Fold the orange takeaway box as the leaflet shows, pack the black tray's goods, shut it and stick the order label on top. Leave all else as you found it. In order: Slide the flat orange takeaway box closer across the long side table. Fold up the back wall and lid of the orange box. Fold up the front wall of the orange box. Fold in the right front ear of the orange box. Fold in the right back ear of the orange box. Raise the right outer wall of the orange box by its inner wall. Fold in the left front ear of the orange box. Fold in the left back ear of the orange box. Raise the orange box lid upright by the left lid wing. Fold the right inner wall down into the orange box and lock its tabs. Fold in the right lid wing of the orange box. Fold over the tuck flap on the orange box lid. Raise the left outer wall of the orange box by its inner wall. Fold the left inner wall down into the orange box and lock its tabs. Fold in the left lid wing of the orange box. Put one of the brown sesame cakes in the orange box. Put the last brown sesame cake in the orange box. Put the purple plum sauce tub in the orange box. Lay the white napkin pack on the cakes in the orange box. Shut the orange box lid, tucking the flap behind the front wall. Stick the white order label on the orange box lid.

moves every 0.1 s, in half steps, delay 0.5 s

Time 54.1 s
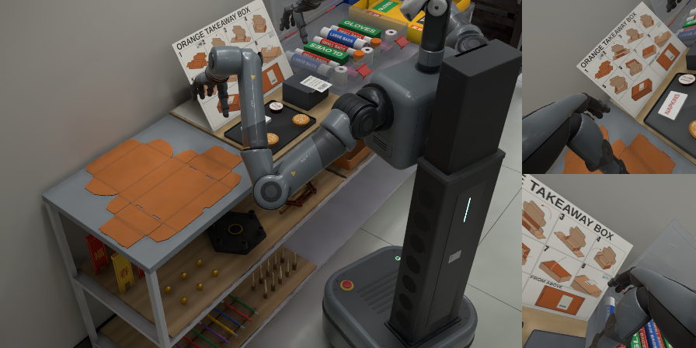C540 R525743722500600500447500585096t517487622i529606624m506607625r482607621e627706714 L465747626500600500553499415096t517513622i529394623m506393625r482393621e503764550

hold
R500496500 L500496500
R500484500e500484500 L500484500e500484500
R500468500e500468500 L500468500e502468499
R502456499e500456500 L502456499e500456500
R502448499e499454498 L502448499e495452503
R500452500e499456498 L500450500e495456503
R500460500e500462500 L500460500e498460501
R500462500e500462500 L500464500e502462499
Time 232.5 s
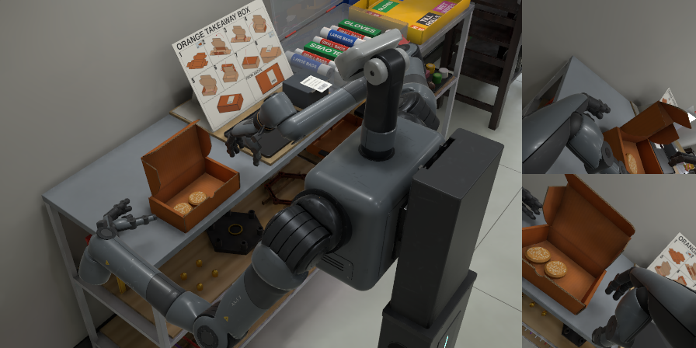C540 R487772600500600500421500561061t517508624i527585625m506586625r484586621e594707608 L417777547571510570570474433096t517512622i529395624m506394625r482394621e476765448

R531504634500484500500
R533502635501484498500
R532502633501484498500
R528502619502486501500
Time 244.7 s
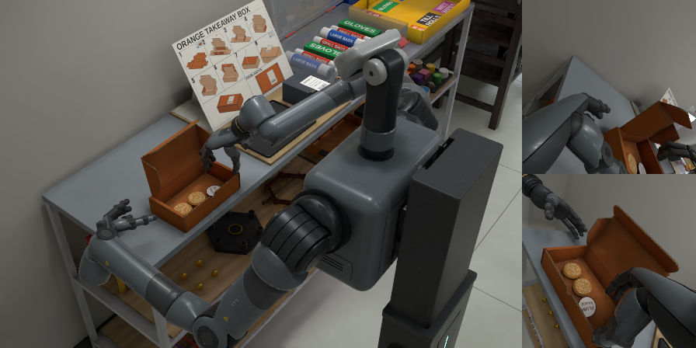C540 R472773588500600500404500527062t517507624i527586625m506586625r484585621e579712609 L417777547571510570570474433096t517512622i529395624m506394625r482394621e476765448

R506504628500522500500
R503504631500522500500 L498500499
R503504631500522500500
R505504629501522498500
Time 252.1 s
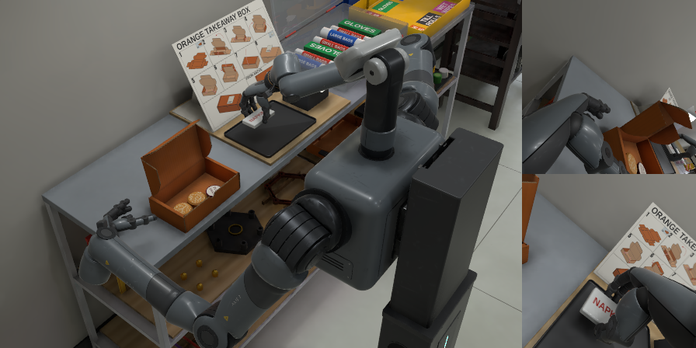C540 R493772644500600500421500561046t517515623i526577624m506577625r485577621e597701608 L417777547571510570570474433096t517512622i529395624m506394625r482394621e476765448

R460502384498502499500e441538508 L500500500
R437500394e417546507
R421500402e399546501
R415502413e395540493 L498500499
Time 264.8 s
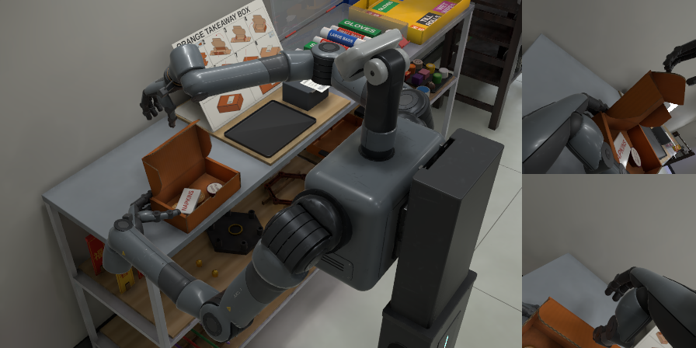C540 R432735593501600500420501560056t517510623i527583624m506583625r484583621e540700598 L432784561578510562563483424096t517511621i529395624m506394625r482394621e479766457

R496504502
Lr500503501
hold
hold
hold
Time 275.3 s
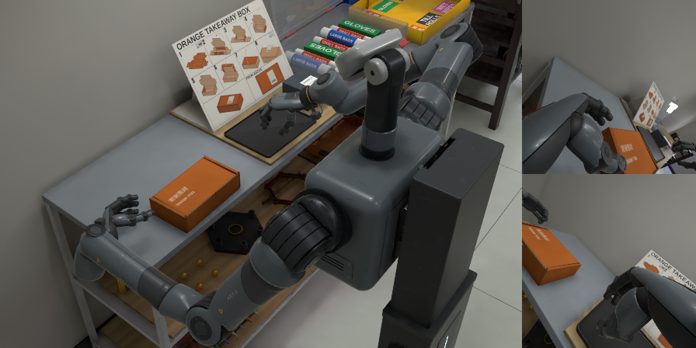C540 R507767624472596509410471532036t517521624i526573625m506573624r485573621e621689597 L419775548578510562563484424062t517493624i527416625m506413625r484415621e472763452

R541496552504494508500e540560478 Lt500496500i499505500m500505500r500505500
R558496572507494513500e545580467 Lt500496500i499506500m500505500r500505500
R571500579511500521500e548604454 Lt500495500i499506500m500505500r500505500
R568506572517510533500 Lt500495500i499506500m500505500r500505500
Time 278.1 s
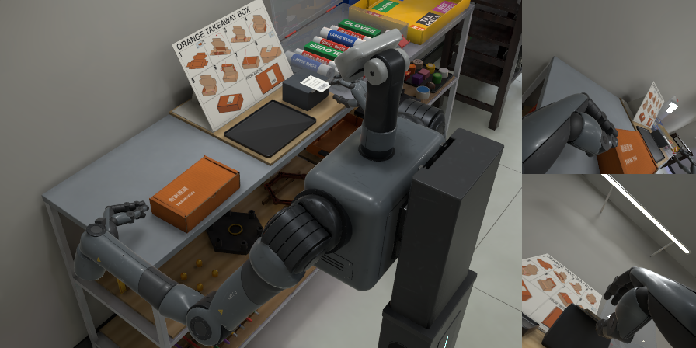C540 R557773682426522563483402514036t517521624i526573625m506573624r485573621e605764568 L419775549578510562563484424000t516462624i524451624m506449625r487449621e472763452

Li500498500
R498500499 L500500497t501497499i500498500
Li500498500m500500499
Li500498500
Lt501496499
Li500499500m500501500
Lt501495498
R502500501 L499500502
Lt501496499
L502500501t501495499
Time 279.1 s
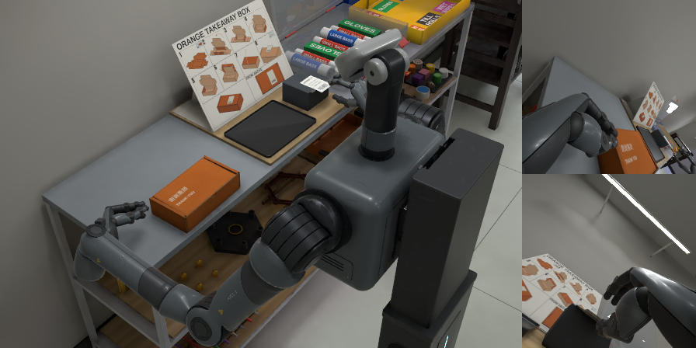C540 R557773682425522563483402514036t517521624i526573625m506573624r485573621e605764568 L419775548578510562563484424000t516462624i524451624m506450624r487449621e473763452

R496502505t500506500i500495500m500496501r501494500
R486506515 Lt501496499i500498500
R477508523500498500500i500495500m500495500r501494500 Li500498500
R473508525t500505500i500495500m500494500r501494500 L498500499t500497499i500498500
R476506522t500504500i500495500m500494500r501494500 L498500499i500498500
R478502519t500504500i500495500m500495500r501494500 Li500498500
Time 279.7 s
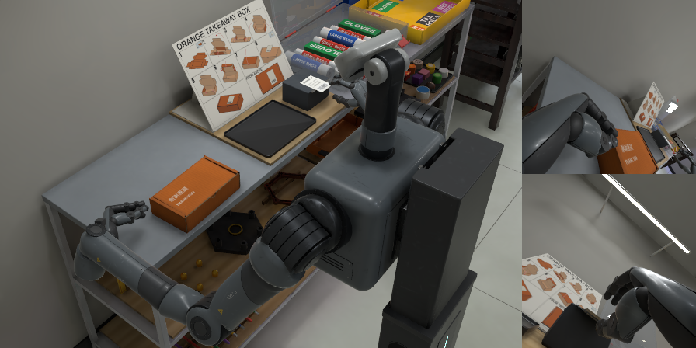C540 R557773683426522563483402514035t517521624i526573625m506573624r485573621e605764568 L419775549578510562563484424000t516462624i524451624m506450624r487449621e472763452

R485500513t500504500i500495500m500494500r501494499 Li500498500
Rt500505500i500495500m500494500r501494499 Lt501496499i500498500
Rt500505500i500495500m500494500r501494500 L502500501i500498500
Rt500505500i500495500m500494500 Li500498500
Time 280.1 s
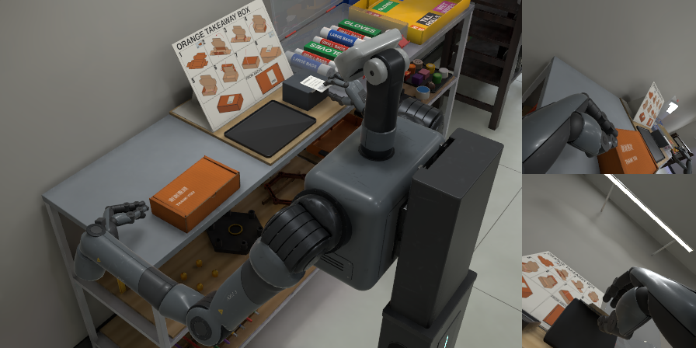C540 R552775687425522562483402514022t517528624i525566625m506566625r486565621e601762574 L419775549578510562563484424000t516462624i524451624m506450624r487449621e473763452

Rt500505500i499495500m500494500r500495500 Li500498500
Rt500505500i499494500m500494500 Li500498500
R500498500t500505500i499495500 Li500498500
Rt500503499i500498499m500498499r500496500 Li500498500
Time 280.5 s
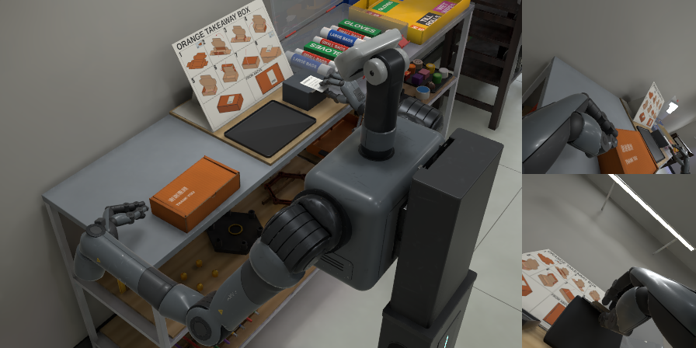C540 R550775690425522562483402514010t517533624i525560625m506559625r487557621e597761578 L419775548578510562563484424000t516462624i524451624m506450624r487449621e472763452

Rt501508497i500497498m500498498 Li500498500
R497500500t501513495i500495497m500497497r500498499 L498500499i500498500
R498496499m500496498r500497499 Li500498500
R502488497t502513495i500495498m500495498 Li500498500
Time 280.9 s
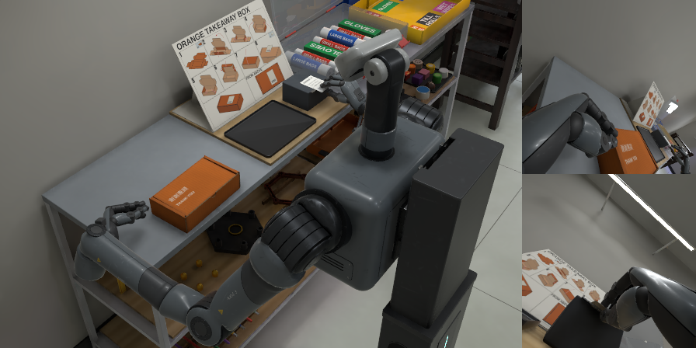C540 R550775690425522562483402514000t517538624i524554625m506553626r487552621e597761577 L419775549578510562563484424000t516462624i524451624m506450624r487449621e473763452

R508480493r500497499 Li500498500
R512476487r500498499 Li500498500
R519472485r500498499 L502498501i500498500
R526468479r500499500 Li500498500
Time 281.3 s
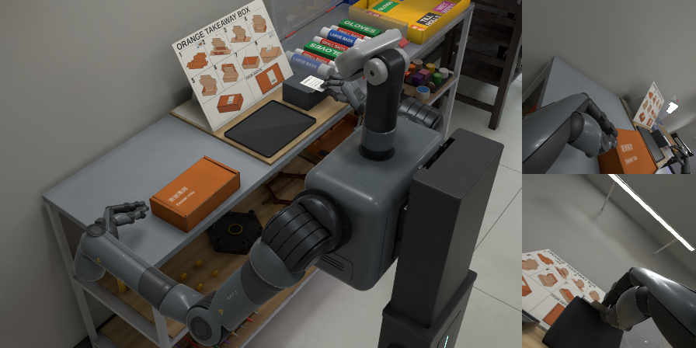C540 R550775690425522563483402514000t517539624i524552624m506553625r487551621e597761577 L419775549578510562563484424000t516462624i524451624m506450624r487449621e473763452

R532464474 Li500498500
R536462469 Li500498500
R531468473 Li500498500
R515484487
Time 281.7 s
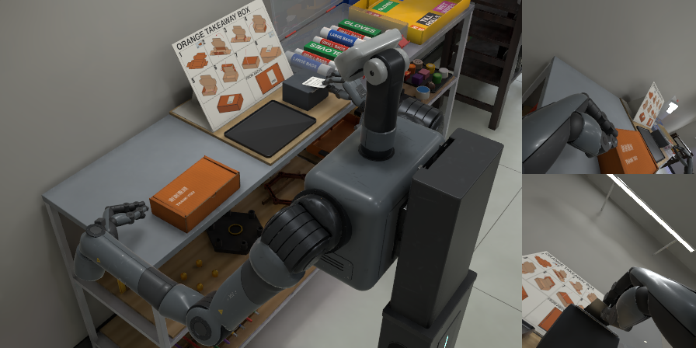C540 R551771688425522562483402514000t517540623i524553624m506553625r487548620e601762574 L419775548578510562563484424000t516462624i524451624m506450624r487449621e472763452

R502496497 L498500499
L498502499
hold
hold
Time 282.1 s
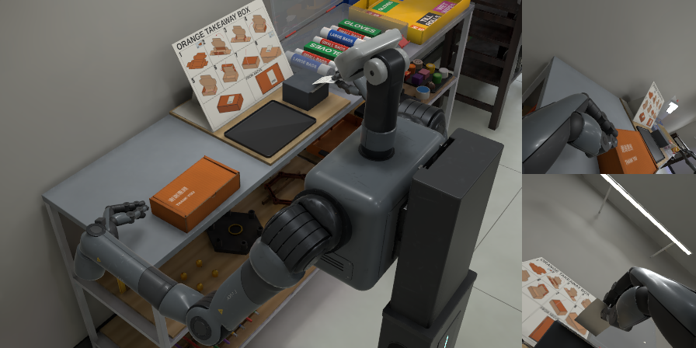C540 R559763682425522563483402514000t517540623i524553624m506552625r487547621e609763567 L419775549578510562563484424000t516462624i524451624m506450624r487449621e472763452

hold
R501500498 Li500497500
Li500497500
R503500500 Lt500497499i500497500
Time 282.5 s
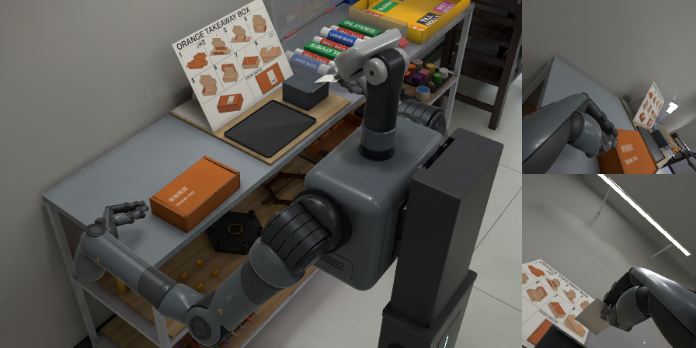C540 R559762681425522562483402514000t517540623i524553624m506552625r487547621e612763565 L419775549578510562563484424000t516462624i524451624m506450624r487449621e472763452

Li500498500
Li500498500
Li500498500
Li500498500
L502500501t501496499i500498500
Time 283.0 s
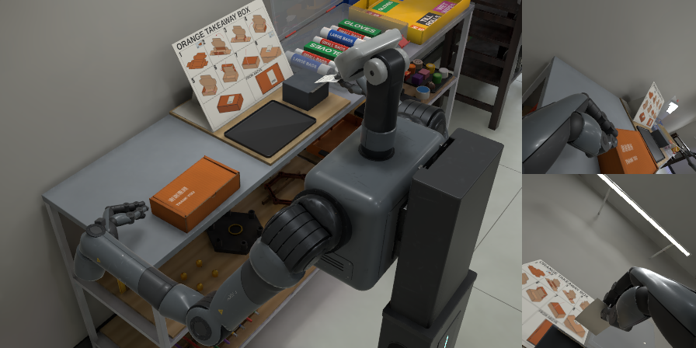C540 R560762681425522562483402514000t517540623i524553624m506552625r487547621e612763565 L419775548578510562563484424000t516462624i524451624m506450624r487449621e472763452

Li500498500
L500500500i500498500
Li500498500
Li500498500
Li500498500
Li500498500
Li500498500
Li500498500
Li500498500
Li500498500
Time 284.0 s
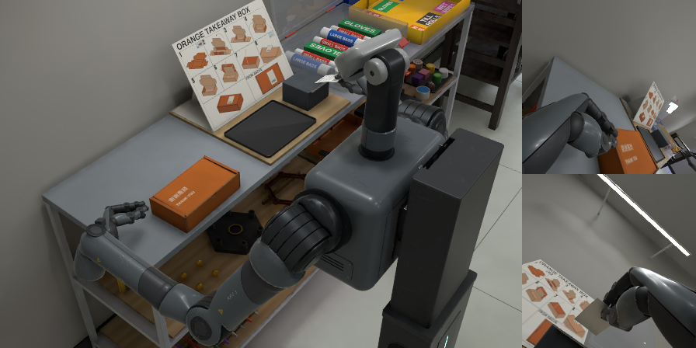C540 R560762681425522562483402514000t517540623i524553624m506552625r487547621e612763565 L419775549578510562563484424000t516462624i524451624m506450624r487449621e472763452

Rt502511496m500494497r500499500 Li500498500
Li500498500
Li500498500
Li500498500
Li500498500
Li500498500
Li500498500
Li500498500
Li500498500
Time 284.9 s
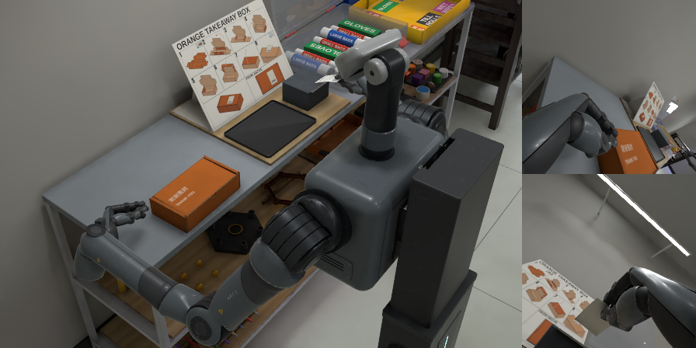C540 R560762681425522562483402514000t517540623i524553624m506552625r487547621e612763565 L419775549578510562563484424000t516462624i524451624m506450624r487449621e472763452

Li500498500
Li500498500
Li500498500
Li500498500
Li500498500
Li500498500
Li500498500
Re525486504 Li500498500
Re546472510 Li500498500
Re549466512 Li500498500
Re545464514 Li500498500
Re542462517 Li500498500
Re540458520 Li500498500
R500498500e536454522 Li500498500
Re532450524 Li500498500
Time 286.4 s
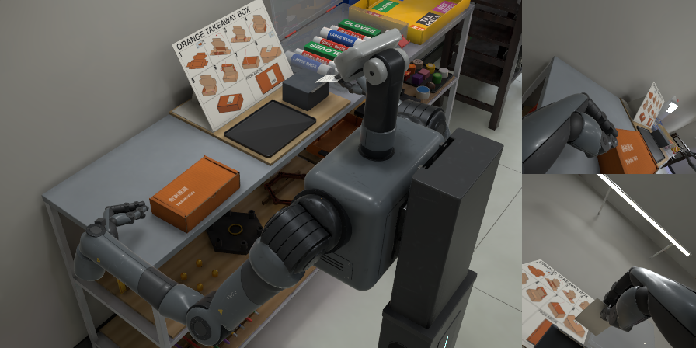C540 R560762681425522562483402514000t517540623i524553624m506552625r487546621e617760566 L419775549578510562563484424000t516462624i524451624m506450624r487449621e472763452

Re528448529 Li500498500
Re523444533 Li500498500
Re517442533 Li500498500
R498500499e511438538 Li500498500
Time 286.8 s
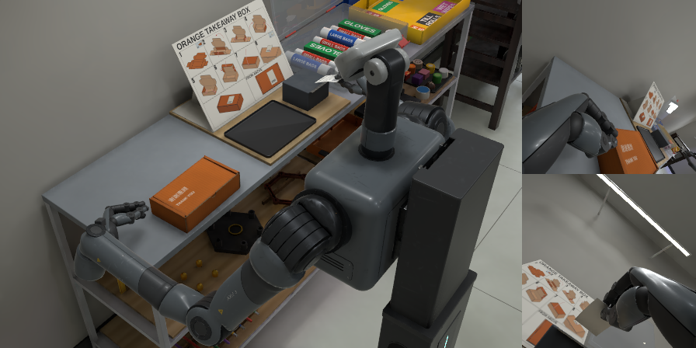C540 R560762681425522562483402514000t517540623i524553624m506552625r487546621e626752569 L419775549578510562563484424000t516462624i524451624m506450624r487449621e472763452

R478498473e517452518 L500492500497508510500i500498500
R443496429500498497500e528480483 L502482501492522527500i500498500
R422498401e531502463 L500476500489532537500
R417496394498498499500e523514460 L503474500488534539500
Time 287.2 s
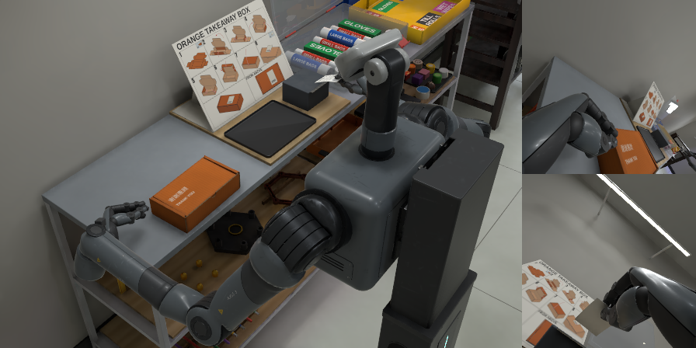C540 R560762681425522562483402514000t517540623i524553624m506552625r487546621e632741575 L419775549578510562563484424000t516462624i524451624m506450624r487449621e472763452

R417496394498496499500e515524461 L502474501487534540500
R417496394e509530462 L503474502488534542500
R417498394500496500500e502536464 L506476502488534542500
R417498394498496499500e494542465 L506474502490534540500t500497499
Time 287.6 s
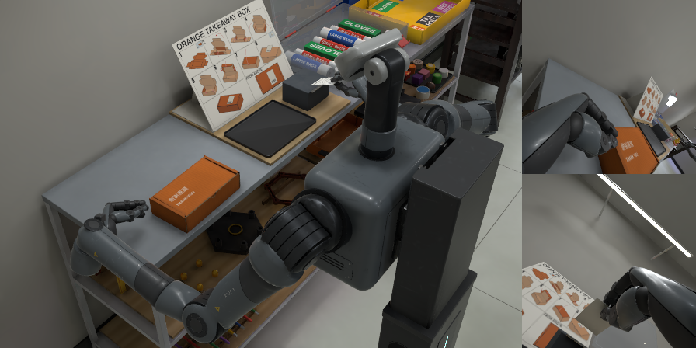C540 R554762674425523562482403514000t517540623i524553624m506552625r487546621e636731578 L419773549581519556558488420000t516462624i524451624m506450624r487449621e469760453

R416496399e487546465 L508476503490534540500
R418498403500496497500e480548467 L511480508493532540500
R423502413e472550471 L516484515498532539500i500498500
R426506426498498499500e465550476 L521488521504532541500i500498500
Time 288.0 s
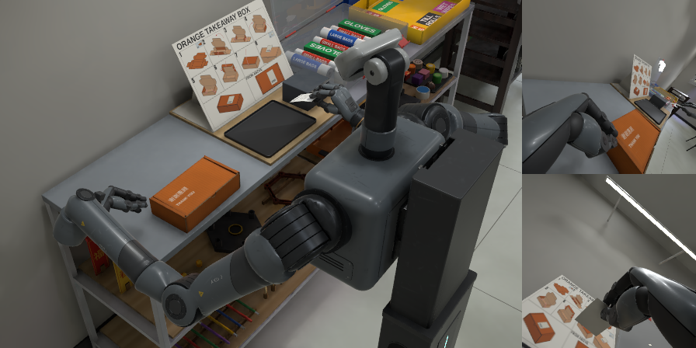C540 R536761651424524561481403515000t517540623i524553624m506552625r487546621e640736569 L420769548582548531538495408000t516462624i524451624m506450624r487449621e460751456

R426506436 L523492525508532542500i500498500
R428508440498498499500 L527494528511532541500i500498500
R429508441498498496500 L527494528513532540500i500498500
R431508442e451540478 L527494528510532540500i500498500
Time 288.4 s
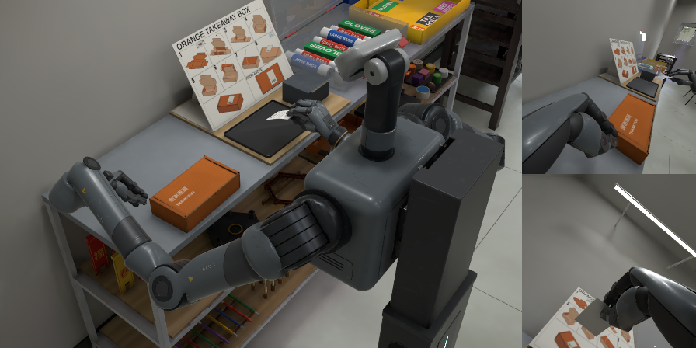C540 R518761628424525559480403515000t517540623i524553624m506552625r487546621e637746561 L421765548568573508515496401000t515462624i524451624m506450624r487449621e454744460

R430508439498500499500e449536481 L529494532509530537500t501496499i500498500
R429510441497500498500 L532496537509528534500i500498500
R431510442 L538500549508522526500i500498500
R432508441 L546502565506516515500i500498500
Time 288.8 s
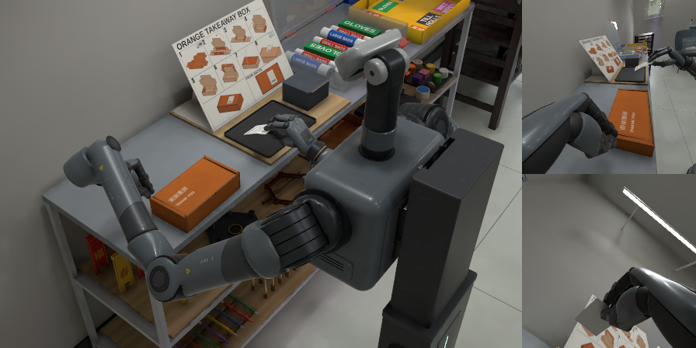C540 R502762613423526559479403516000t517540623i524553624m506552625r487546621e628758555 L425764553543590498491503400000t515462624i524451624m506450624r487449621e453743462

R431508442500498497500 L550502573504510508500i500498500
R431508442498498496500 L550502576504508508500i500498500
R429508441e439520481 L552504577504508508500i500498500
R430508439497500498500e439516491 L551504574504508508500i500498500
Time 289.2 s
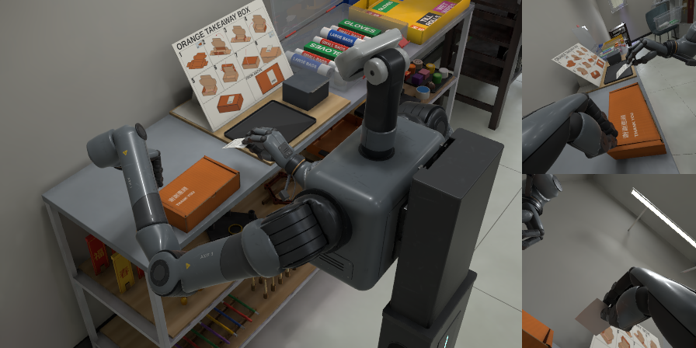C540 R486764600424529558477404517000t517540623i524553624m506552625r487546621e617767549 L431763560515599499467504406000t515462624i524451624m506450624r487449621e454742465

R450506457e456508502 L537502553504504505500i500498500
R479502481 L516500525502502504500i500498500
R496500495 L503498502502500501500i500498500
L500498497
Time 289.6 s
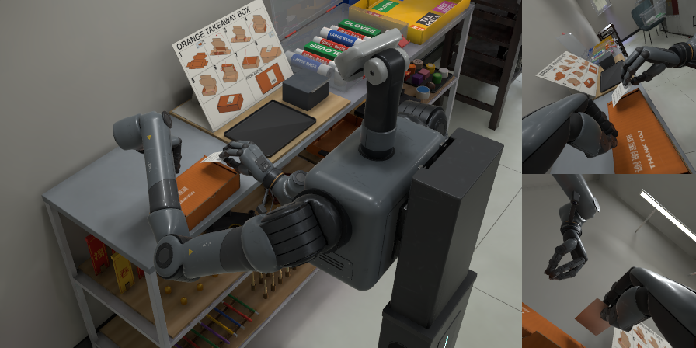C540 R471766587424530558476405518000t517540623i524553624m506552625r487546621e604773544 L441763575506600501458504409000t515462624i524451624m506450624r487449621e456741475

hold
hold
R500502503
R501502506
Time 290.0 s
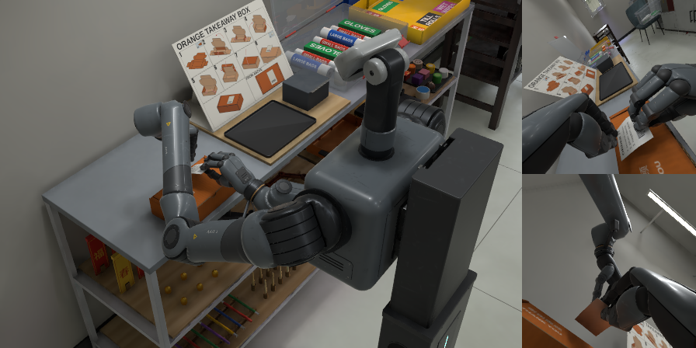C540 R460767578425532558475405519000t517540623i524553624m506552625r487546621e594775543 L448764587502600503454503411000t515462624i524451624m506450624r487449621e459739484

hold
hold
Li500497500
Li500497500
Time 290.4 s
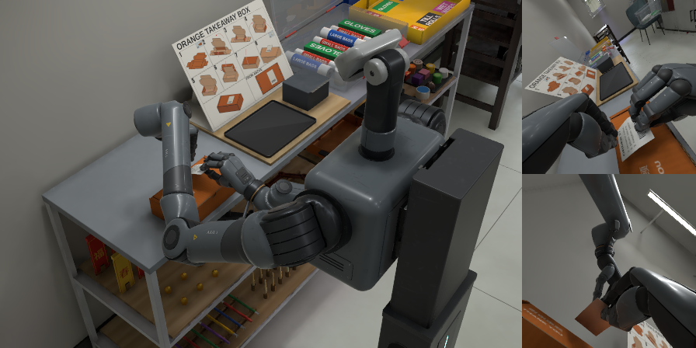C540 R460767578425532557475405519000t517540623i524553624m506552625r487546621e594775543 L448764587502600503455504411000t515462624i524451624m506450624r487449621e459739483

Ri500496498m500493496 Li500497500
Li500498500
Li500498500
R500502500 Li500498500
R500512500498500499500 Li500498500
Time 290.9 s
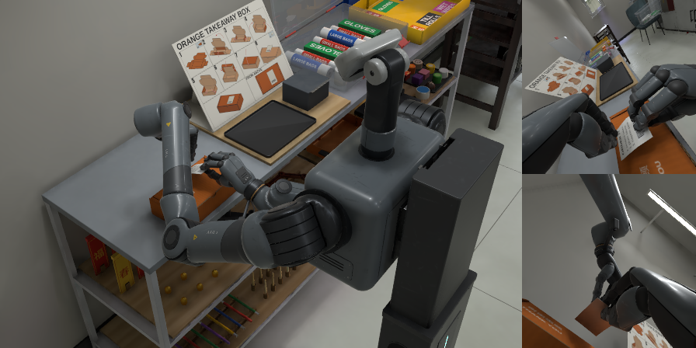C540 R460767579425532557475405519000t517540623i524553624m506552625r487546621e594775543 L448764587502600503455504411000t515462624i524451624m506450624r487449621e459739483

R500524500498500496500 Li500498500
R502528501498500496500 Li500498500
R503526500497500498500 L502502501i500498500
R504522498 L503514500i500498500
